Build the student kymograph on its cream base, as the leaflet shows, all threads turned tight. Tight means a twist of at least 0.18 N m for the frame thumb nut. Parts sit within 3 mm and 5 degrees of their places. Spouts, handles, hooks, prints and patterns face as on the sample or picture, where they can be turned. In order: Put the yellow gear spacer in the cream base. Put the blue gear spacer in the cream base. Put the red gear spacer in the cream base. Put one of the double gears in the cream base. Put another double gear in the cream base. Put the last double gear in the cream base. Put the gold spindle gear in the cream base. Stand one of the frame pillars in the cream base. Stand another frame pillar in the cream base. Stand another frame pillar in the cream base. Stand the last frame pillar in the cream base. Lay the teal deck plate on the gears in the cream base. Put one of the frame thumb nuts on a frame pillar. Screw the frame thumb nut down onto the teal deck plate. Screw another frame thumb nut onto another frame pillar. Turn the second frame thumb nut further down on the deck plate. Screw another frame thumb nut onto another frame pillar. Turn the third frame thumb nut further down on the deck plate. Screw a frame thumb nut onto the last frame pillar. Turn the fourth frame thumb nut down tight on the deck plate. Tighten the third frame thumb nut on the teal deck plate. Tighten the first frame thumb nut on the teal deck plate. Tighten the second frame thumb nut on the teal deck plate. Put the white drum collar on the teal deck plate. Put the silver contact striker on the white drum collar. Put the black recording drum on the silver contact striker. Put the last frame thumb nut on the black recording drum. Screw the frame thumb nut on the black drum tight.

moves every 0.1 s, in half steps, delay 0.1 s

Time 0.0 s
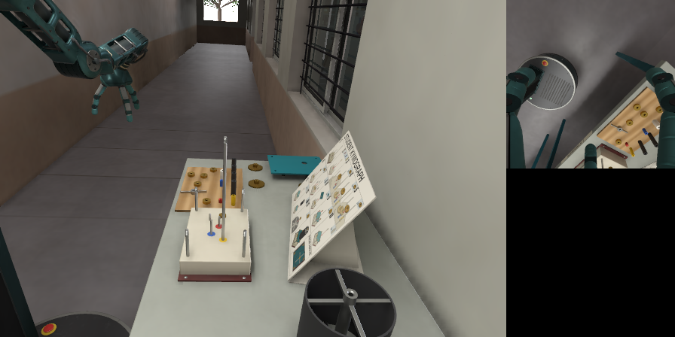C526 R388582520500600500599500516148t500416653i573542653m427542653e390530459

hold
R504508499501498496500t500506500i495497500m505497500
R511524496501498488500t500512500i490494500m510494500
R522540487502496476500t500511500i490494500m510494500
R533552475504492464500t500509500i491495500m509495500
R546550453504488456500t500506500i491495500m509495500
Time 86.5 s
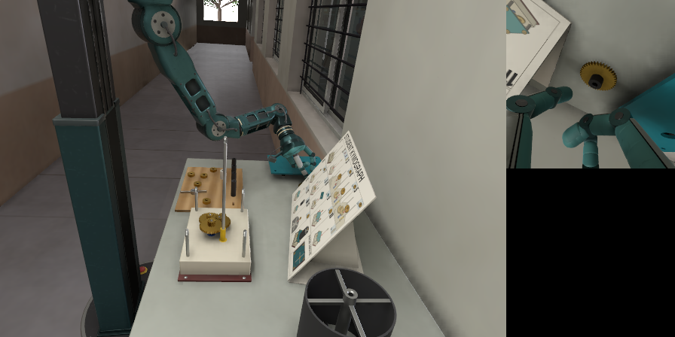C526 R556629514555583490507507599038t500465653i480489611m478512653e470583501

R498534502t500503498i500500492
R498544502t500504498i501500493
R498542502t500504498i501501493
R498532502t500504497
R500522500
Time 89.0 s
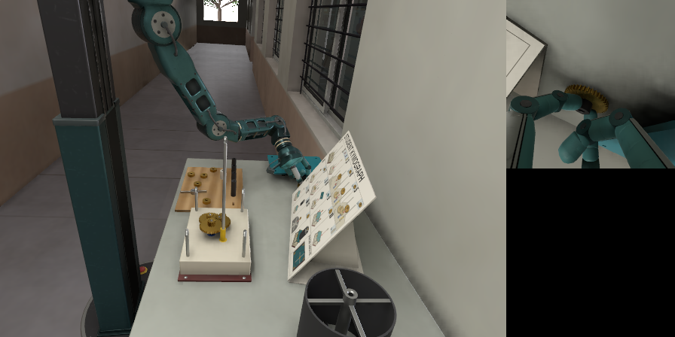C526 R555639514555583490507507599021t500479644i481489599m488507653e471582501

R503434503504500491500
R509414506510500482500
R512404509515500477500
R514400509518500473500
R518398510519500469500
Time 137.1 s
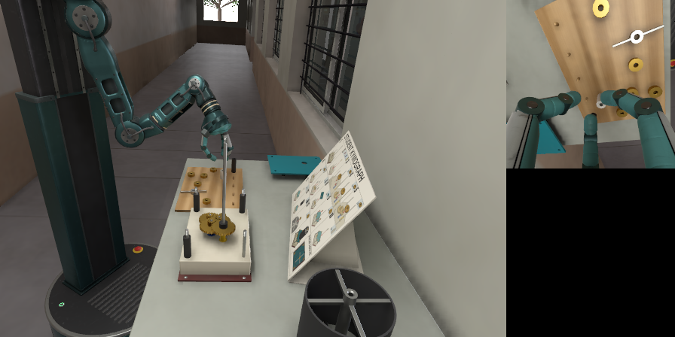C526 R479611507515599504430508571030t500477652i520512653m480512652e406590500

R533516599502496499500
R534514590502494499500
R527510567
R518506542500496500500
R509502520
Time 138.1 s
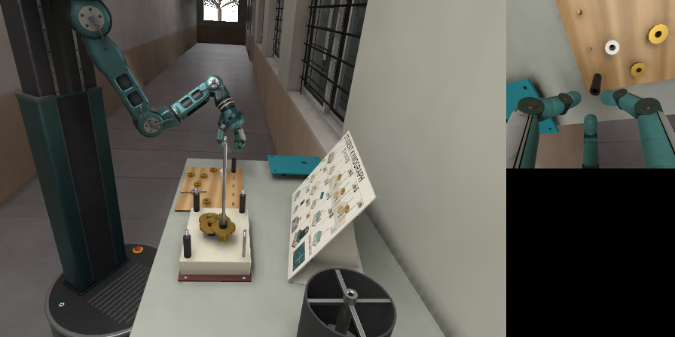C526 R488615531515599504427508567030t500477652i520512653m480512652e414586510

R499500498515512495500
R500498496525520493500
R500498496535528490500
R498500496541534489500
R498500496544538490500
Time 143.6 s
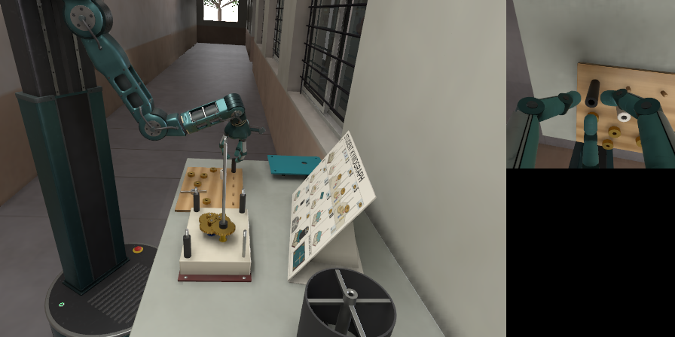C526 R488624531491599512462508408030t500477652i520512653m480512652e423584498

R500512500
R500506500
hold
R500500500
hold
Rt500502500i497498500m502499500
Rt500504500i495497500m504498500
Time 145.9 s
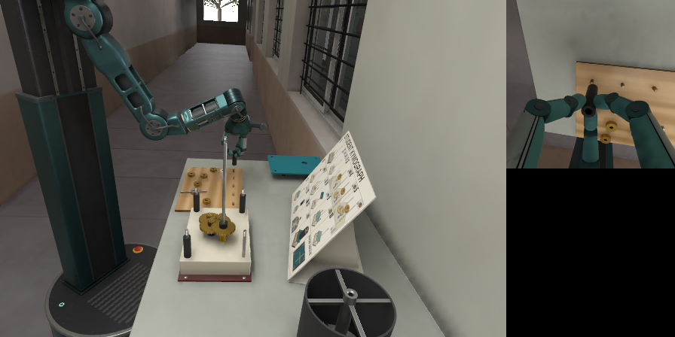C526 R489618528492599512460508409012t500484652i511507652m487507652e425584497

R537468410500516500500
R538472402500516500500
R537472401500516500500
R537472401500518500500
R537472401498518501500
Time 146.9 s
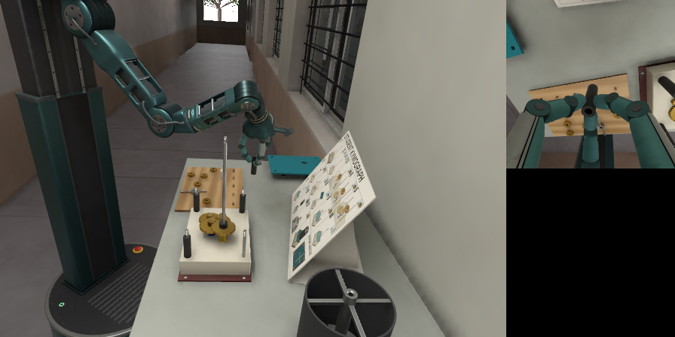C526 R507602477495599516432508427012t500484652i511507652m487507652e440572475

R512480395498530501500
R508480395500532500500i491493495m509494495
R502482393499536498500i490493495m509493495
R498482393499538498500i490493495m509493495
R496482393500536500500i490493495m509493495
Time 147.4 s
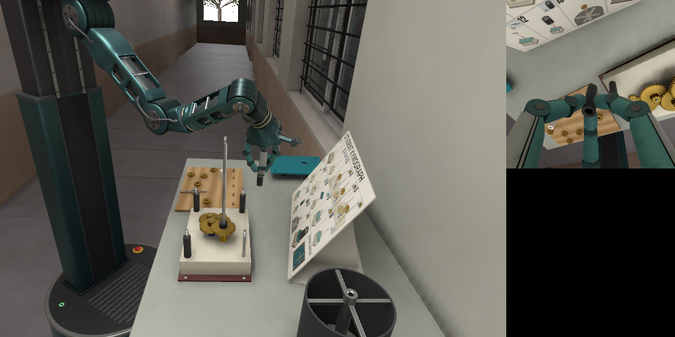C526 R510596446501599516412508454012t500484652i511507652m487507652e440564458

R494482394498534501500i491493494m509493495
R492482393498534501500i491493494m509493495
R484486395499532498500i491493494m509493495
R474488397499526498500i491493494m509493495
R468492404498522501500i491493495m508493495
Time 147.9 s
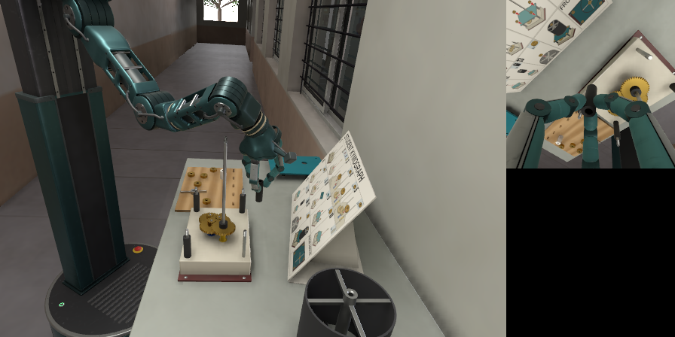C526 R508592420505599515402508481012t500484652i511507652m487507652e439557448

R470492413498518501500i491493495m508493495
R476496434500512500500i491492495m508493495
R484496457500508500500i491492494m508493495
R492498479i491492494m508493495
Ri491492494m508493495
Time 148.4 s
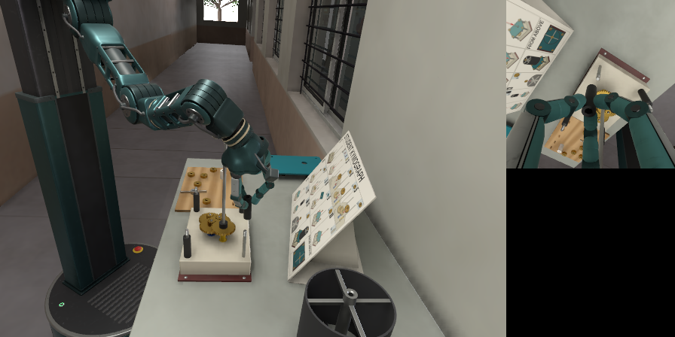C526 R501590399507599515400508495012t500484652i511507653m487507652e436550438

R501500502497500499500i491492494m508493495
Ri491492494m508493495
Ri491492494m508493495
Ri491492494m508493495
R500506500i491492494m508493495
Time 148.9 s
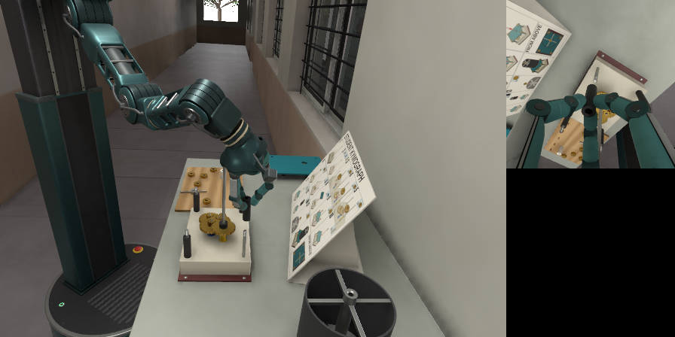C526 R500590399508599513400508496012t500484652i511507652m487507652e435550438

R497514499i491492494m508493495
R497520499i491492494m508493495
R497524499i491492494m508493495
R499524498i491492494m508493495
R500522500i491492494m508493495
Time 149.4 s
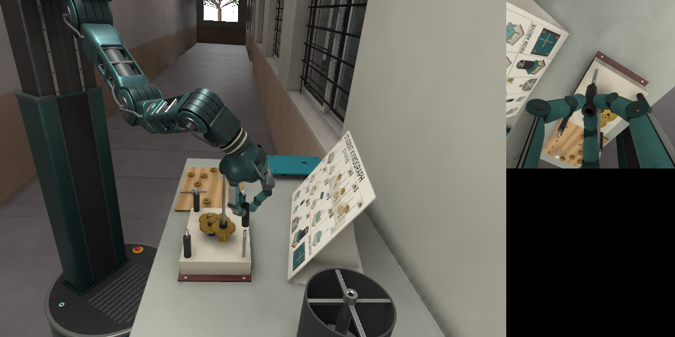C526 R500595398507599513400508496012t500484652i511507652m487507652e435552438

R500520500i491492494m508493495
R500518500i491492494m508493495
R501520502i492492494m508493495
R502526504i492492494m508493495
R504538503i492492494m508493495
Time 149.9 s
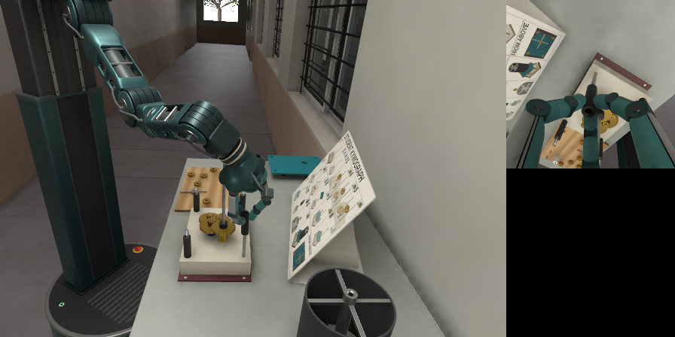C526 R500601399507599514400508496012t500484652i511507652m487507652e434553438

R501546502i492492495m508493495
R500550500i492492495m508493495
R500550500500500500500i492492495m508492495
R500542500t500509496i492492495m508492495
R500532500500500500500i492492495m507493495
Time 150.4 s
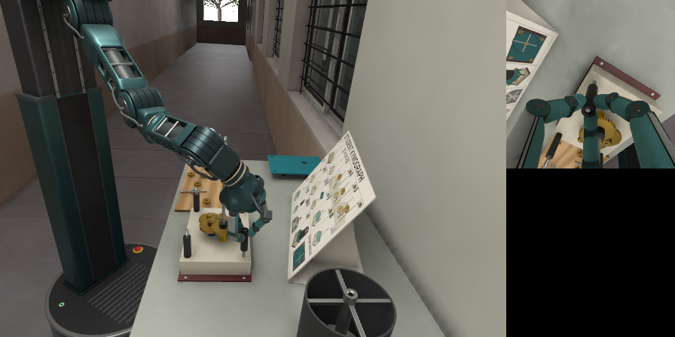C526 R500613399507599514400508496012t500484652i511507652m488507652e434553439

R500522500i492492495m507493495
R500514500i492492495m507492495
R500508500i492492495m507492495
Rt500508496i492492495m507492495
Ri492492495m507492495
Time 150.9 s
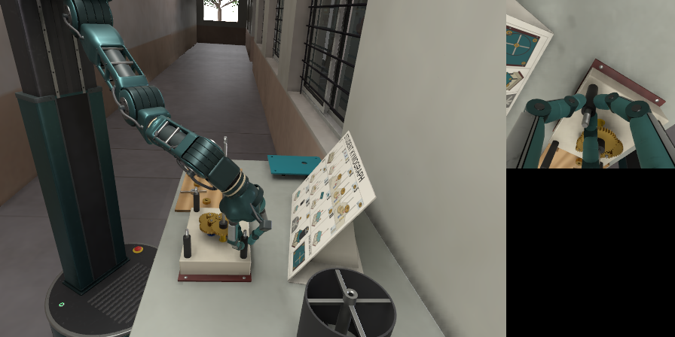C526 R500618399507599514400508496012t500484652i511507652m487507651e435552438

Ri492492495m507492495
Rt500506497i494494496m506494496
Rt500502499i498498499m502498499
Rt500499500i501500500m499500500
Rt500499500i501501500m499501500
Rt500498500i502501500m498501500
Rt500498500i502501500m498501500
Rt500496500i504502500m497502500
Rt500497500i505503500m497502500
Rm497502500
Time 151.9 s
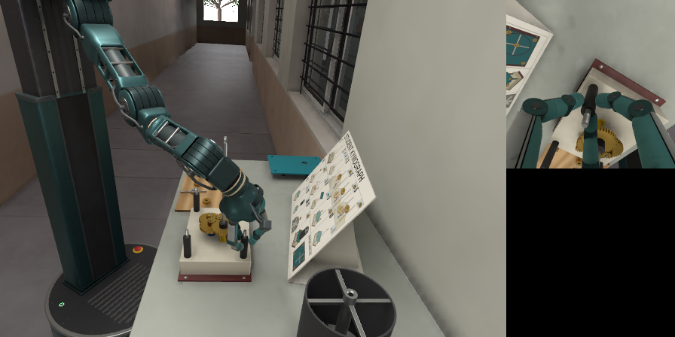C526 R500618399507599514400508496019t500481652i515508652m484509652e435552438

Ri503502500
R500498500
R500490500
R500480500t500499500
R500464500
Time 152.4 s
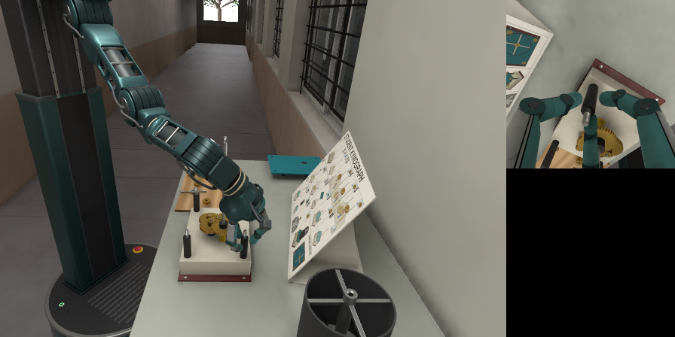C526 R500617399507599514400508496026t500479652i519511652m481511652e435552438

R503448501
R511434506
R521426512
R532428525493496499500
R537436542486490498500
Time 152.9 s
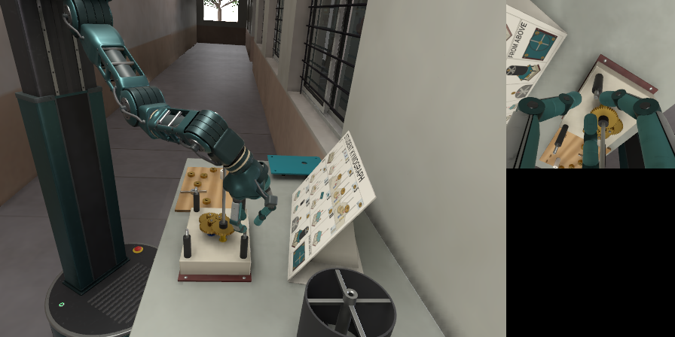C526 R503603400507599514400508496027t500478652i519511652m481511652e436552439

R537458564473480495500
R533478580462474494500
R533492593455468494500
R533496597455464494500
R531498603456460496500
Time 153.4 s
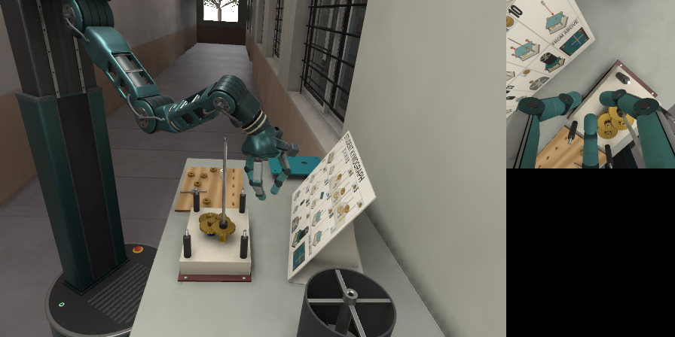C526 R512592417512599487404508474027t500478652i519511652m481511652e439563455

R532498605455460499500
R534498605456460501500
R534500605459458502500
R534500605461456503500
R533500604461454503500
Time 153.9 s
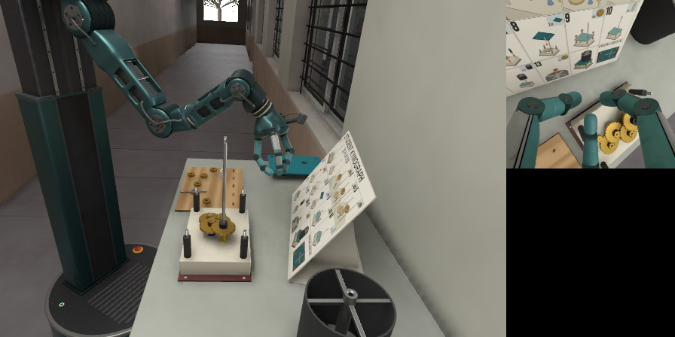C526 R522591444524586455421491440027t500478652i519511652m481511652e439573476

R529502604462454504500
R524506602465454505500
R516516599465452505500
R508526598468450506500
R500532595468450506500
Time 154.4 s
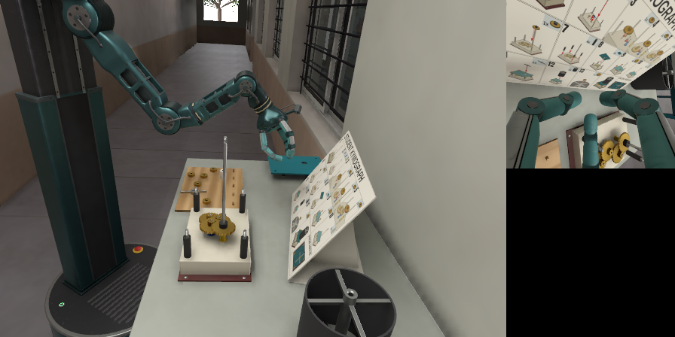C526 R529593472544569443453463420027t500478652i519511652m481511652e437576492

R495538593468450506500
R490540591469450506500
R486542588470450507500
R481546586470448507500
R475548583469448506500
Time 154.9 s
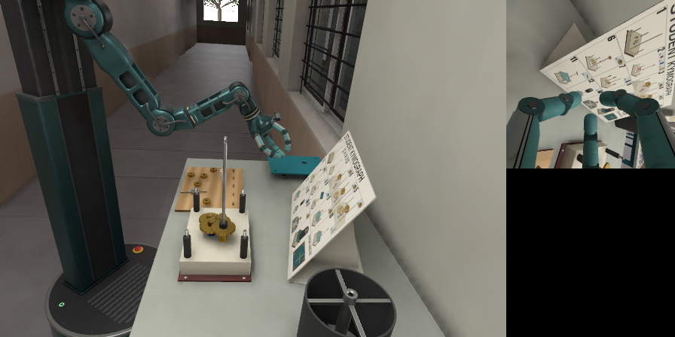C526 R528602497566556450494437423027t500478652i519511652m481511652e428581501

R474548581471448505500
R473548579472448507500
R472548577470448507500
R474548576470448507500
R475546578470448507500
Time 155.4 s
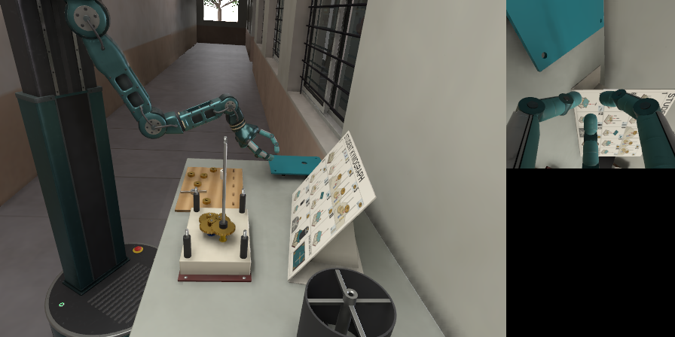C526 R521616522584549475534418454027t500478652i519511652m481511652e418586506

R475546578470448507500
R475544574472452507500
R478540566474456506500
R484530550480466505500
R489520534488478503500
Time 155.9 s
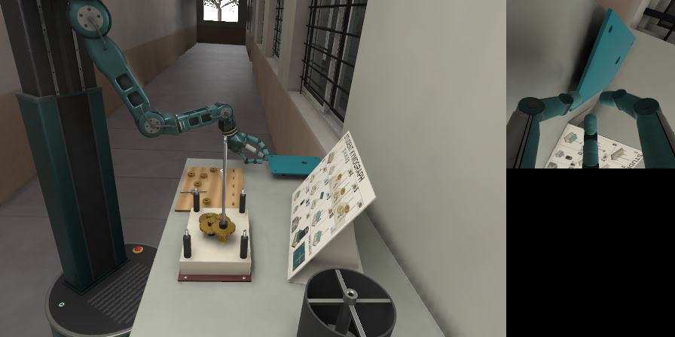C526 R515627541587550498549413492027t500478652i519511652m481511652e416586509

R496510515495490503500
hold
hold
R509506500
R518514500
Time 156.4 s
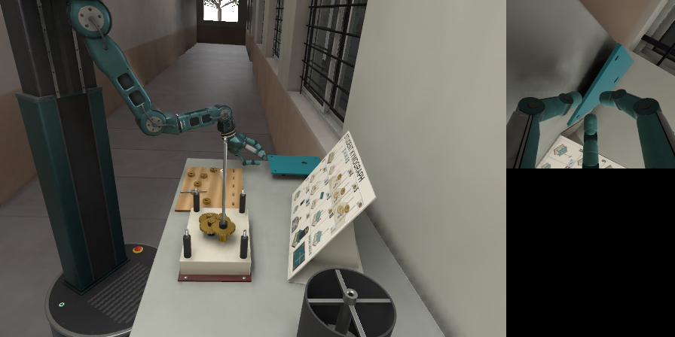C526 R514630545586552504551414503027t500478652i519511652m481511652e417585511

R527522501
R534522502500498500500
R537514503
R536504501
R534500502
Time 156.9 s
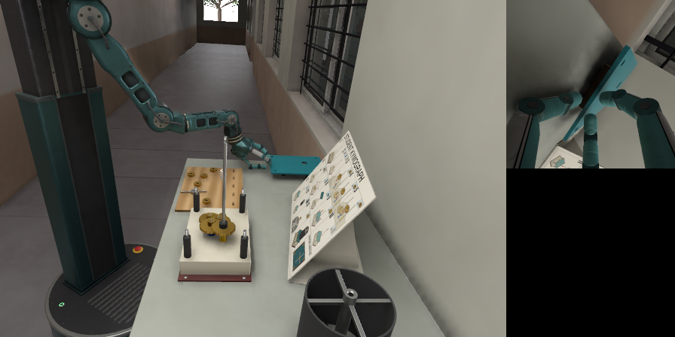C526 R523635546586551505551414503027t500478652i519511652m481511652e425581513

R534500502t500500501m499500501
R529500500
R520500500
R509500500
hold
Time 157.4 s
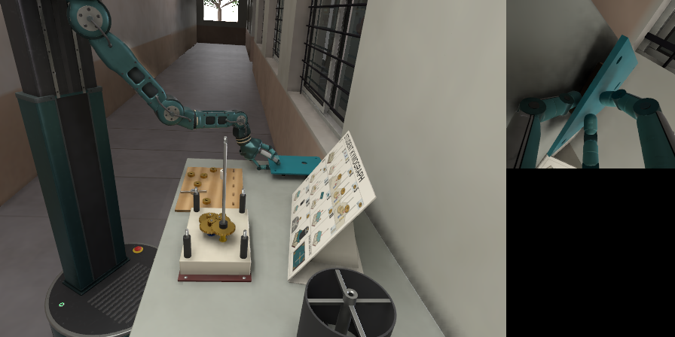C526 R530635546586551505551414503028t500478653i519511652m481511653e431576515

R500498500
hold
Rt500504500i498499500m503498500
Rt500506500i496498500m505497500
Rt500506500
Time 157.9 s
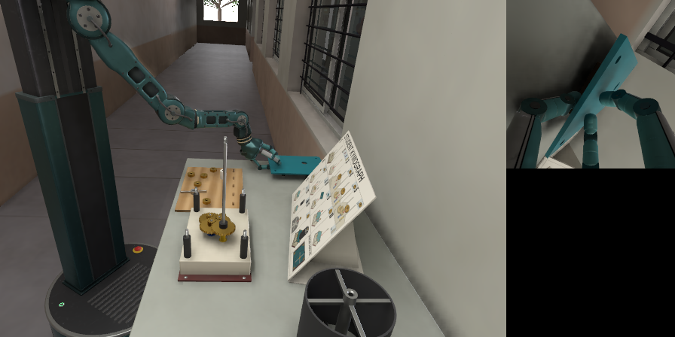C526 R530635546586551505551414503025t500480653i518511652m482511653e432576515

Rt500506499i496498500m505497499
Rt500500499i496498500m506497499
Ri496497500
R500500500501500502500i495497500m506496499
Ri495497499m506496499
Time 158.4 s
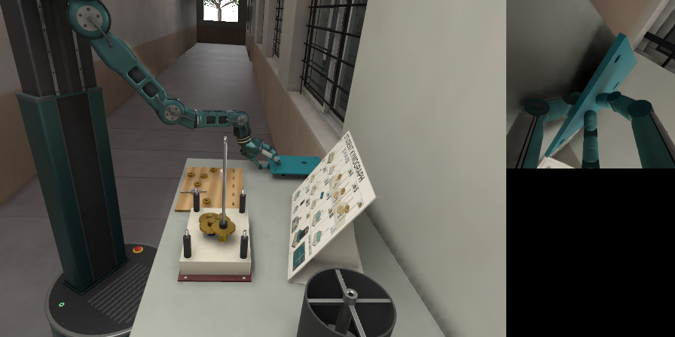C526 R530634546586551505551414503017t500480653i513508653m486508653e432576515

Ri494497499m506496499
Ri494497499m507496499
Ri494497499m507496498
Rt500502499i494496499m508496498
Ri493496499
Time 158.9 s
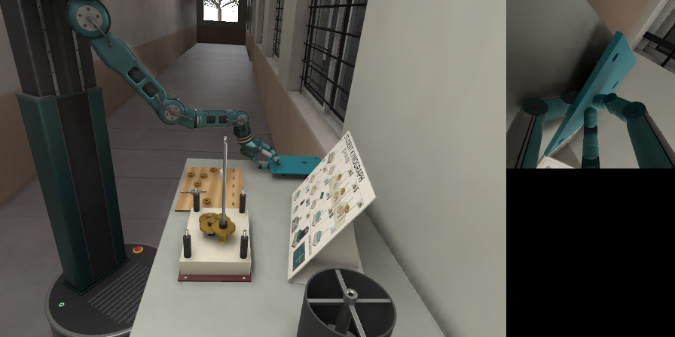C526 R530634546586551505551414502013t500479653i510506654m490506654e432576515

Rt500515494i483490489m519489488
Rt500527485i469482473m532482472
Rt500536476i462478458m539478458
Rt500535477i464479462m537479461
Rt500534478i465480463m536479462
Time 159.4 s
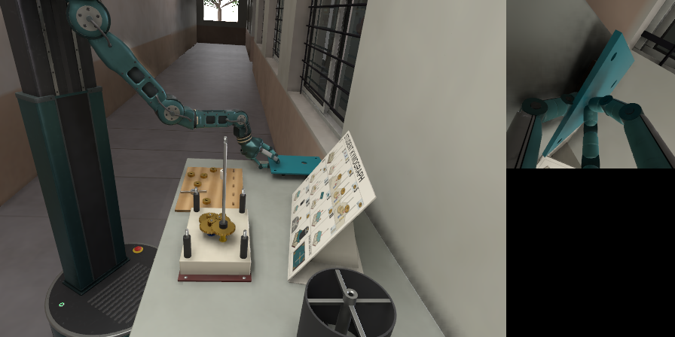C526 R530633546587549505549413502004t500481652i505503651m495503651e431576515

Rm536479463
hold
hold
R496508500499500503500
R493506499499500498500
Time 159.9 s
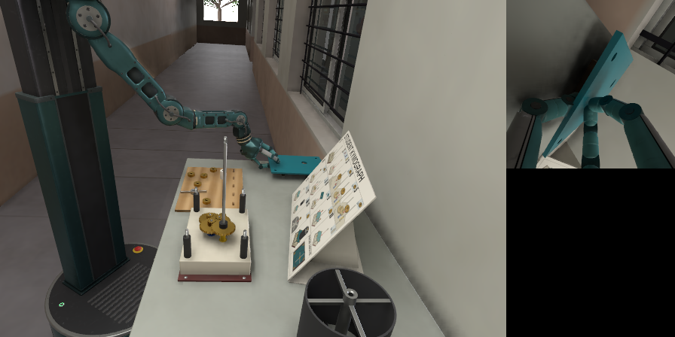C526 R530633546588548505548412502004t500481652i505503651m495503651e431577515

R493498499501500488500t500533479
R493490499501500478500
R493482499502500471500
R495478498502500466500
R495478498502500466500
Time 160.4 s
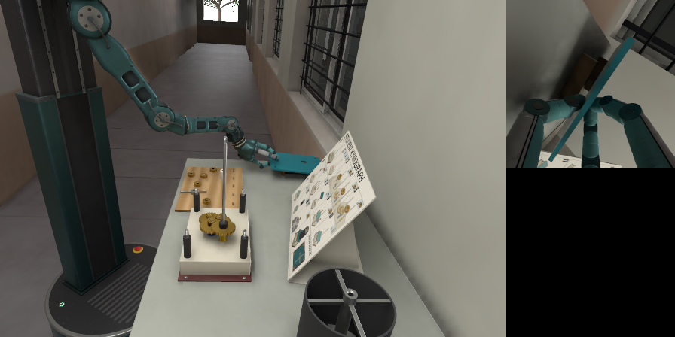C526 R529629546597524505524403501000t500486650i505503651m495503651e421583512

R496476500502500466500t500528481
R498474501501500464500t500527482
R498472501503500463500
R498468501503500463500
R498464501502500466500
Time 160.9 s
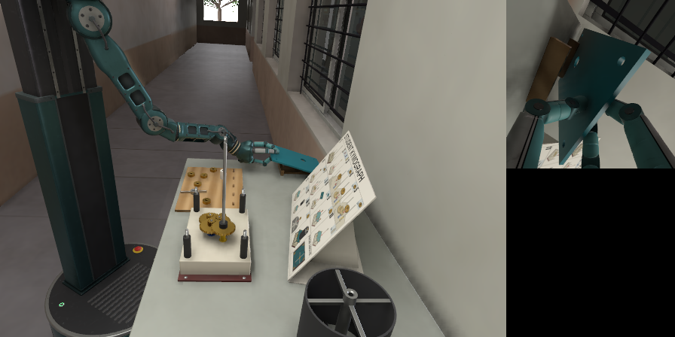C526 R529623546600495505495400500000t500487649i505503651m495503651e417585511

R499460503502498471500
R498462501501500475500
R499470498500500482500
R499478498501500488500
R499486498
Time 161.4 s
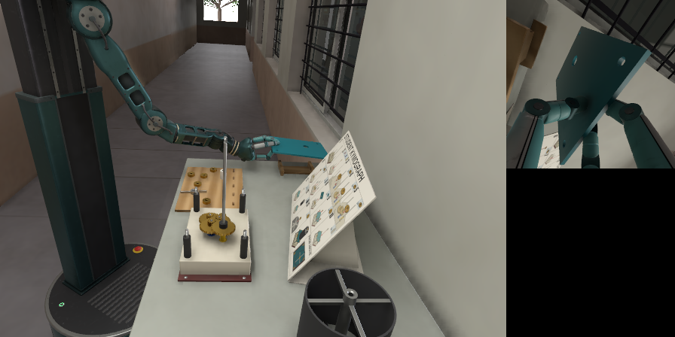C526 R529613546596474506474404499000t500487649i505503651m495503651e416585511

hold
hold
hold
R499496498
R498494496
R493488490501504497500
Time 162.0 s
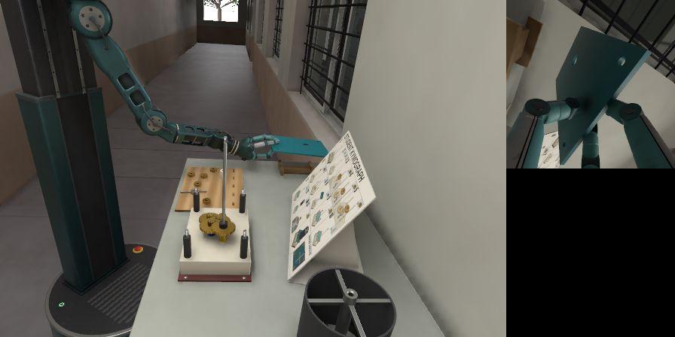C526 R529613546596473505473404498000t500487649i505503651m495503651e416585511

R489476481500508496500
R483460468500514496500
R475448456498520496500
R469440448501522497500
R469436444500524496500
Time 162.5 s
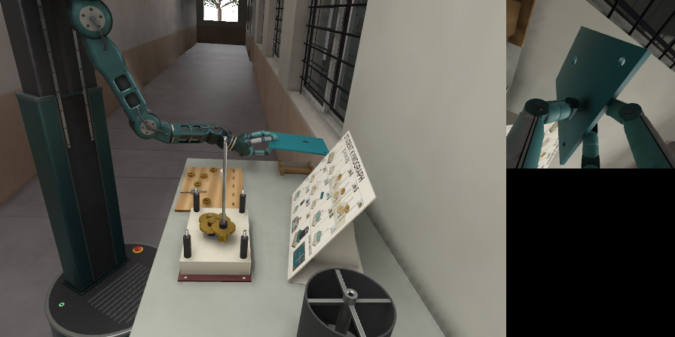C526 R524604538596473494473404502000t500487649i505503651m495503651e408589507

R471432443500526496500
R471432443500526496500
R469434444500524496500
R469434444499526494500
R470436441499528494500
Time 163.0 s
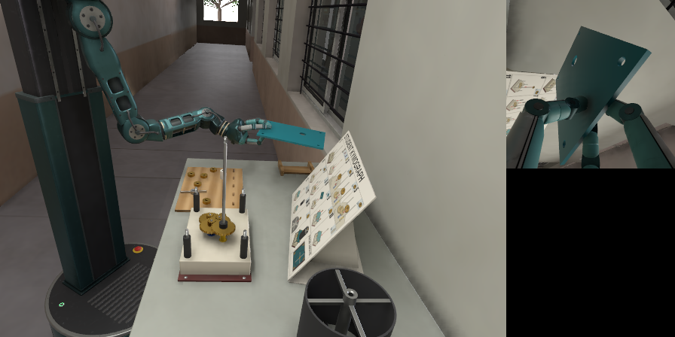C526 R516588522592472473473404508000t500487649i505503651m495503651e402591503

R472438440499528494500
R473442438500530496500
R471444434498534496500
R473448433497536495500
R473448433497536495500
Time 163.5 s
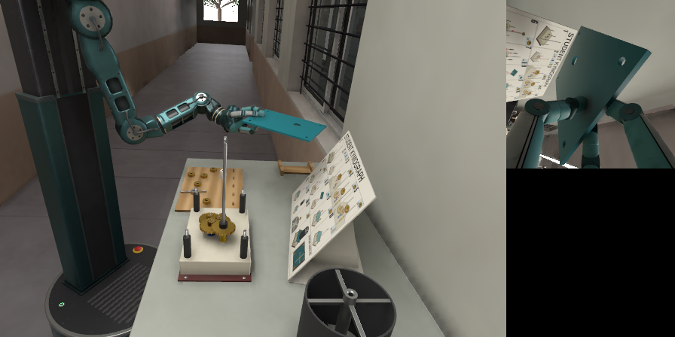C526 R507572505581471449475404516000t500487649i505503651m495503651e403591504

R472450431498536496500
R469454430498534496500
R469456429498534496500
R470458428498536496500
R470462428498536496500
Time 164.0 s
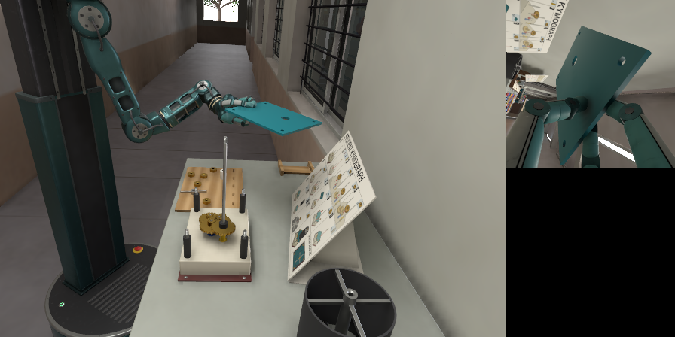C526 R500561487563469428479405523000t500487649i505503651m495503651e407590504

R470464428496536497500
R468470427496536497500
R469478424496536497500
R467488420496536497500
R469492420496538497500
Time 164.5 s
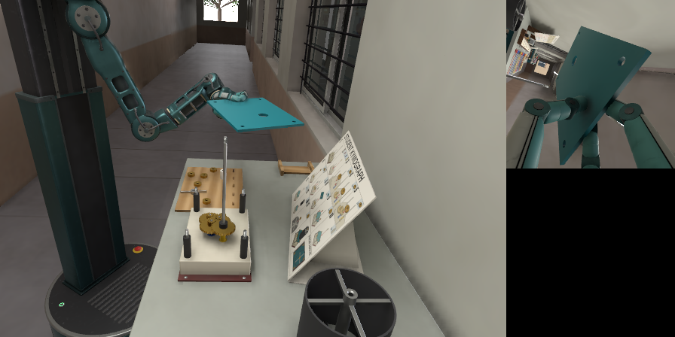C526 R490553464532467411488406531000t500487649i505503651m495503651e415587502

R469496424497536499500
R471498430497532499500
R477498447497524499500
R486496465497516499500
R492498484498508501500
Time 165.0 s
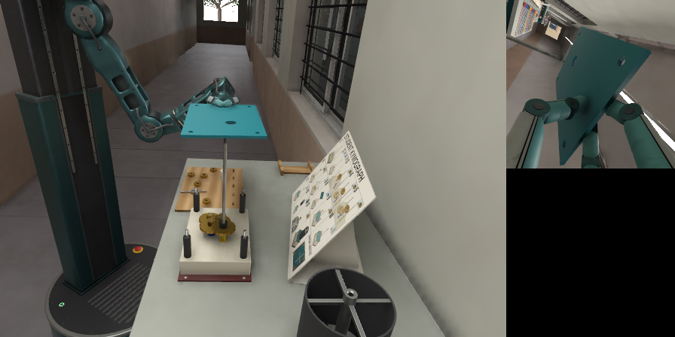C526 R482552447507466406496406534000t500487649i505503651m495503651e420586498

hold
hold
hold
R501502502
R501508502
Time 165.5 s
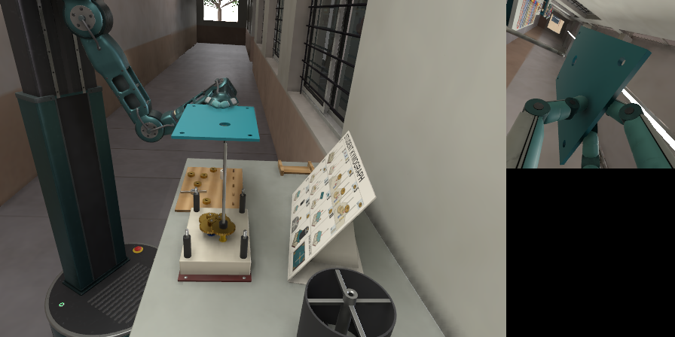C526 R481552445504466406498406534000t500487649i505503651m495503651e421586497

R501518502496500500500
R501526502
R501532502
R501534502
R500542500
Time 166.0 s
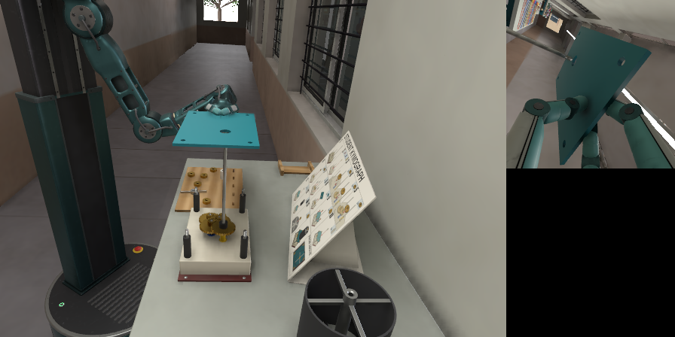C526 R482558445504465406498406535000t500487649i505503651m495503651e419586497

R498550501498500501500
R497560499
R500566500
R500570500
R500570500
